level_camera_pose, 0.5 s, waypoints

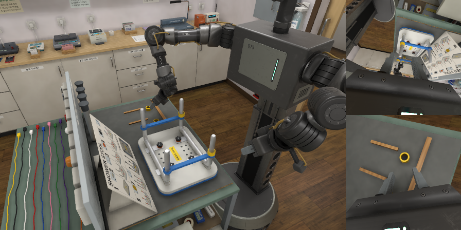R -119 799 1140, -47 82 33, 57 -1 82, 48. L 247 518 496, -24 82 53, -91 0 -41, 45. Base. Camera 876, 0 61 79, 100 1 0
R470700535453582533557499582048 L562629374476582553409500459045 B500500500

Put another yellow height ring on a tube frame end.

R465704544448582525544500590048 L562629374476582552409500459045
